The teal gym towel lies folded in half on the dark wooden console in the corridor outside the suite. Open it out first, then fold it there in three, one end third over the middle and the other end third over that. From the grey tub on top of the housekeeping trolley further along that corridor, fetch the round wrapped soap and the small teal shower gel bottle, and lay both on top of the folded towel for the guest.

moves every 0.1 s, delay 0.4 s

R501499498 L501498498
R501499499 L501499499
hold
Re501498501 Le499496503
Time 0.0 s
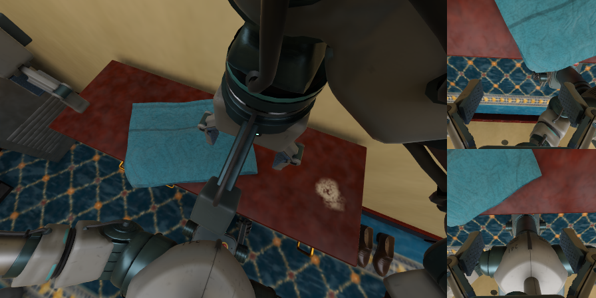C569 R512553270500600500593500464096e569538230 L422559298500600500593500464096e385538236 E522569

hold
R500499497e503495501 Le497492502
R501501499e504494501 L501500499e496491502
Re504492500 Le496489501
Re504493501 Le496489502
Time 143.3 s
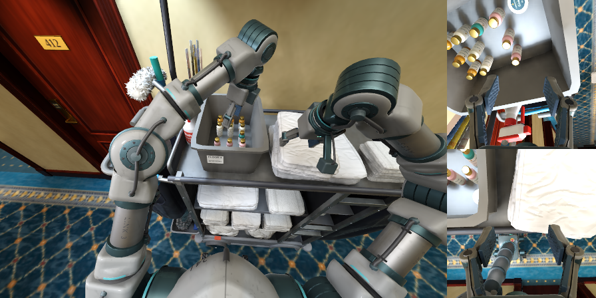C549 R555574324502591542600500495070e615570284 L508573351480597514453503412061e462554296 E503548

L519517495494509492500
L522520495492511490500
L521521495492511489500
L518523496493510490500
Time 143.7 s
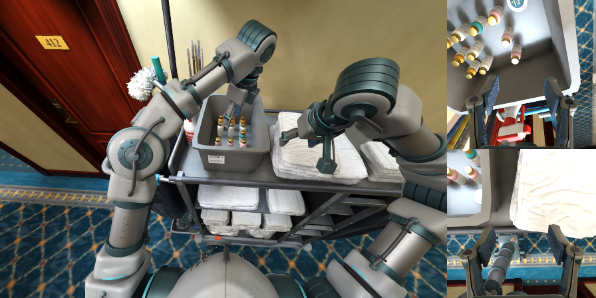C548 R555574324502591542600500495070e616570284 L508573351481597515452504412061e462553296 E503548

L515524496494509492500e495512512
L509528496496506494500e492510511
L503531496e488510511
L500534497499501499500e488511511
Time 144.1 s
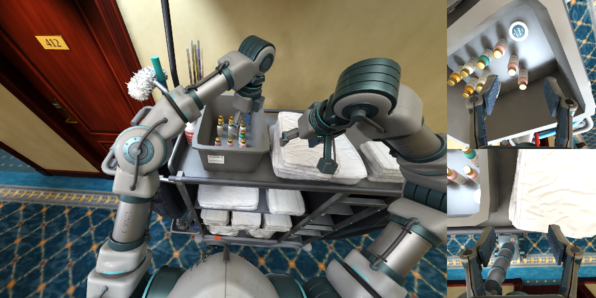C548 R555574324502591542600500495070e616570284 L518582350496600506439503421061e460558301 E503548

L498532498e490511510
L498520499
hold
hold
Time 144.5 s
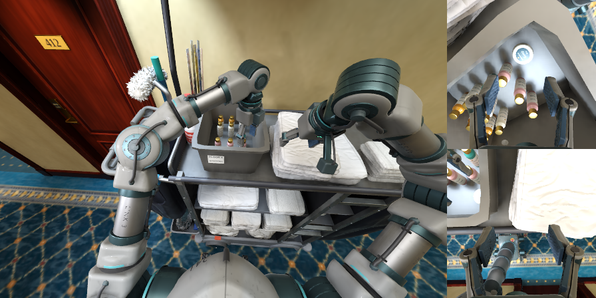C549 R555574324502591542600500495070e616570284 L523595349504600500433503426061e456562306 E503548

hold
hold
hold
L497499499
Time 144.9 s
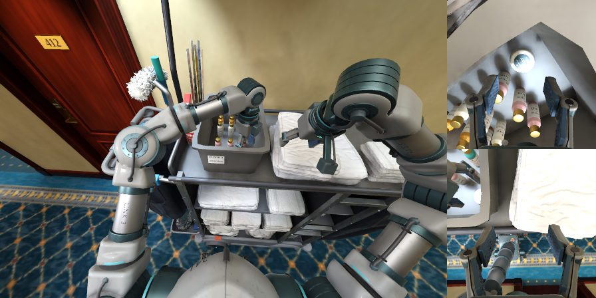C549 R555574324502591542600500495070e616570283 L523605349505600500432503427061e452565308 E503548

hold
hold
hold
L498510498
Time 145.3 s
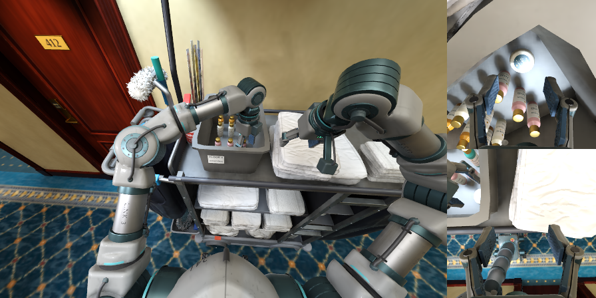C548 R555574324502591542600500495070e616571284 L523604349505600500432503427061e452565309 E503548

L497522498
L497527499
L498526499e496508506
L498526499e497507505
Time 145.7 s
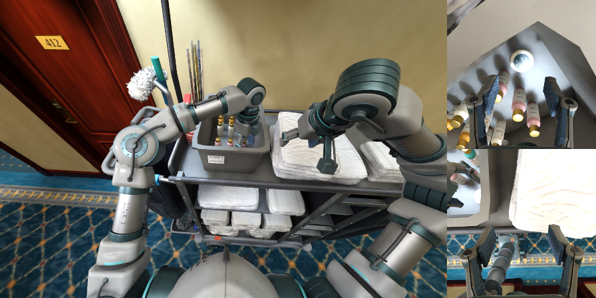C549 R555574324502591542600500495070e616571284 L523605349505600500432503427061e452565309 E503548

L498523498
L499514498
hold
hold
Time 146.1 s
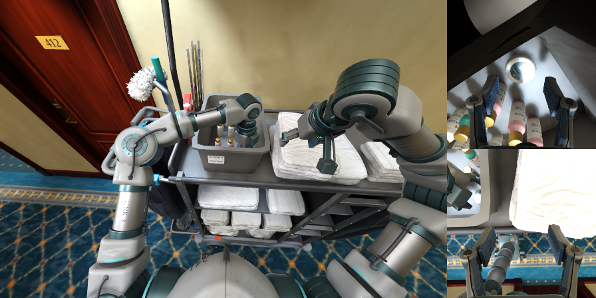C549 R555574324502591542600500495070e616571284 L523618349504600500432503427061e449569311 E503548

L498498498
L498499498
L499504499
L499509499
L499511499
L499510499
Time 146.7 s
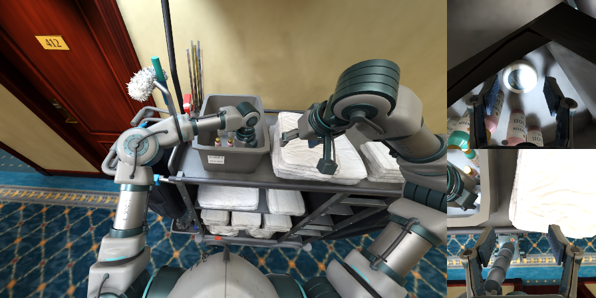C549 R555574324502591542600500495070e616571284 L522623349504600500432503427061e448571313 E503548

L498505499
hold
hold
L498500499
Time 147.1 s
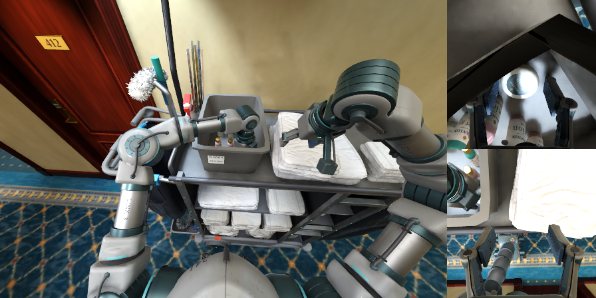C549 R555574324502591542600500495070e616571284 L523627349504600500432503427061e448572314 E503548

L498500499500500499485
L498498499
L498497499
hold
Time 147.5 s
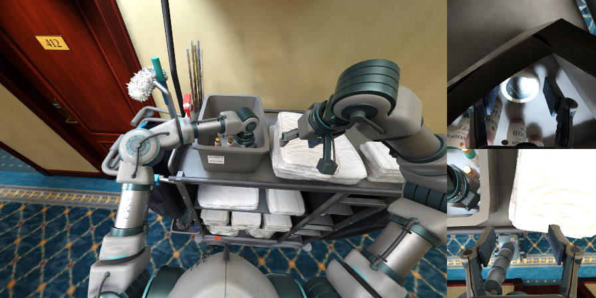C548 R555574324502591542600500495070e616571284 L523628349504600500432503427061e448573315 E503548

L500498499501500500500
L500498499501500500493
L499499498500500500504
hold
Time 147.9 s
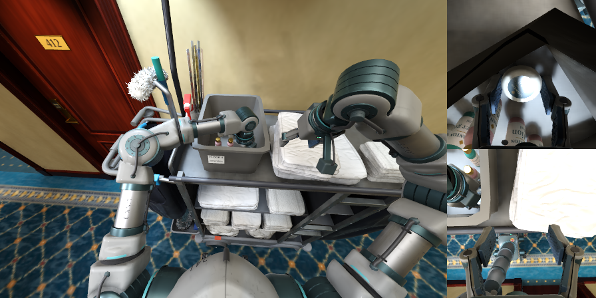C548 R555574324502591542600500495070e616571284 L523628349505600500432503426051e447573315 E503548

hold
R498498498500500500474 L498486498e503495496
L498474499e505491494
L498466499e507491493
L499462498e509490492
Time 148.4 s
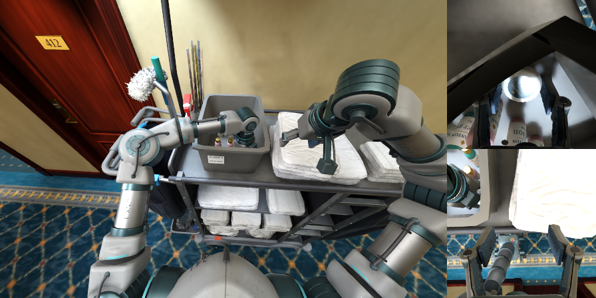C549 R555574324502591542600500495070e616571284 L523628349505600500432503426051e448573314 E503548

L498456499e512489491
L498450501e515489490
L497448504e520490489
R498499500 L495448504
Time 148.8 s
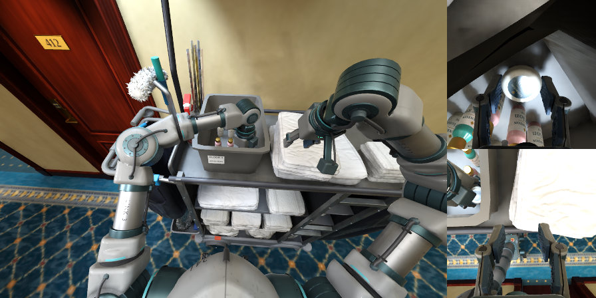C549 R555574324502591542600500495044e616570284 L523619349505600500432503426051e449569312 E503548

R496500503500501500500 L489453502502500500500
R492500509500502500500e494495502 L482461499503500500500
R485500519499503500500e487488502 L468473492504500500500
R478500528498505500500e480483504 L456485484505500500500
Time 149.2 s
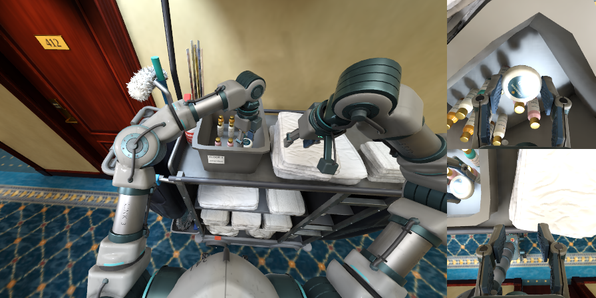C549 R555574324502591542600500495044e616571284 L522595351505600500432503426051e457562306 E503548

R474501533498506500500e475480503 L448490480505500499500e443487488
R473501535499506500500e472480503 L446492478505500499500e444491485
R475501536499507500500e469487511 L447493477506500500500e447495483
R478501536499507501500e467495518 L450493478506500500500e450499482
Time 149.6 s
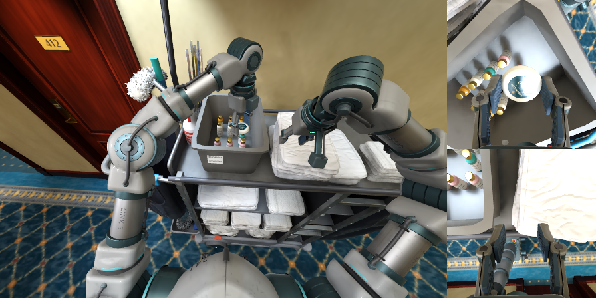C548 R552575329503591541600500492044e611568284 L514581350505600504432506427051e451558303 E503548

R479502536499506501500 L452493479505500500500e453502481
R480503536499506500500 L453494479505500501500e455505479
R479504535500506500500 L454494479506500501500e457508479
R479508532500506501500 L458494481505500500500e462510480
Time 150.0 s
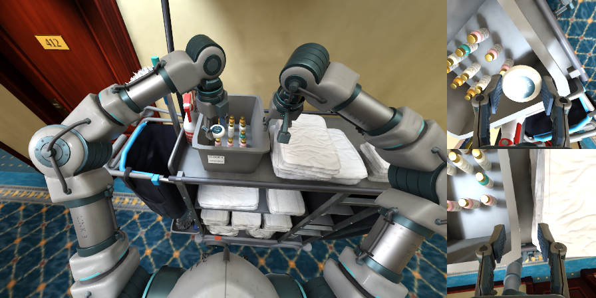C548 R542576345507593537598499482044e599559287 L493578341506599513432514428051e426553295 E503548

R480518524500504501500 L470495485503500500500
R481530517 L483497491502500501500
R484539513 L495498496
R487541509
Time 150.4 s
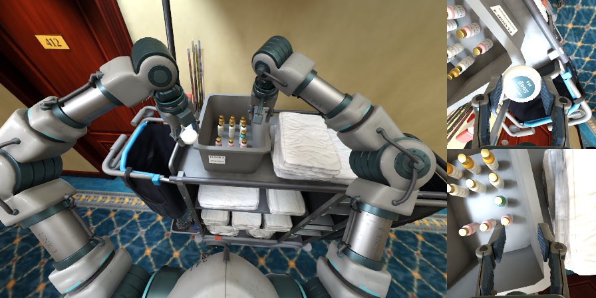C549 R533577361510594533596499473044e584559296 L473576331506597523432521429051e405555284 E503548

R494525504
R500507499
R501498496500500500500
hold
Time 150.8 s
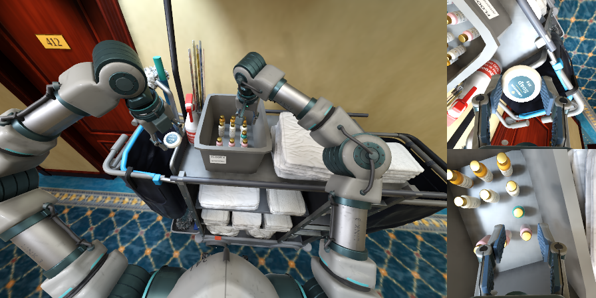C548 R524590370511594532595500469044e577564303 L464575327506596526432523430051e399558280 E503548

R500498498 L500498498
R501499499
hold
R502500500 L503499499
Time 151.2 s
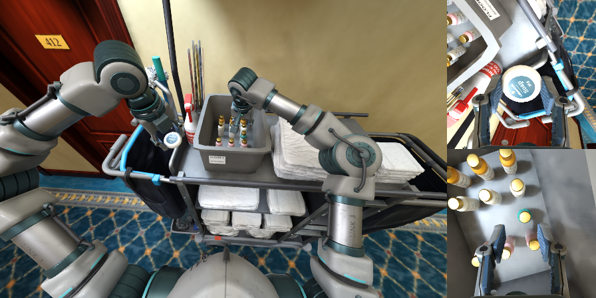C549 R522597371511594533595500469044e576567304 L464575327506596526432523430051e398558280 E503548

R502500500 L504498499
R502499499
hold
hold
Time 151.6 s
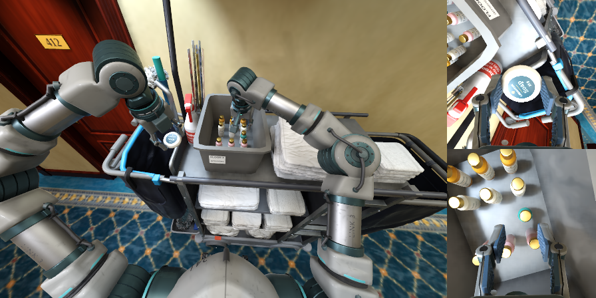C549 R522597371511594532595499469044e576567305 L464575327506596526432523430051e398558280 E503548

R505509506
R508520512
R508525512
R506526508
